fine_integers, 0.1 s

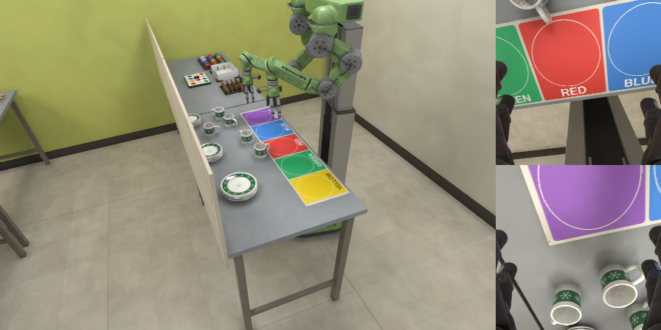R 394 -281 979, 0 0 -100, 0 100 0, 126, tips 18 -74 147, 18 74 147, -18 74 147, -18 -74 147. L 302 102 1062, 0 0 -100, 0 -100 0, 126, tips 18 74 147, 18 -74 147, -18 -74 147, -18 74 147. Base. Camera 606 1687 1919, -7 -79 -61, -99 14 -7
39446,-28057,97930,-6,-31395,-27,12610,1843,-7382,14668,1842,7365,14673,-1842,7365,14673,-1842,-7364,14674,30179,10163,106189,-31403,-2,42,12610,1842,7402,14657,1842,-7409,14653,-1842,-7409,14653,-1842,7410,14653,0,0,0

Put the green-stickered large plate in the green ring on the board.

39398,-27967,97981,-6,-31417,-9,12610,1843,-7381,14669,1842,7362,14675,-1842,7362,14675,-1842,-7362,14675,30128,10260,106199,-31415,-2,11,12610,1842,7402,14656,1842,-7410,14652,-1842,-7410,14652,-1842,7410,14652,962,-428,153
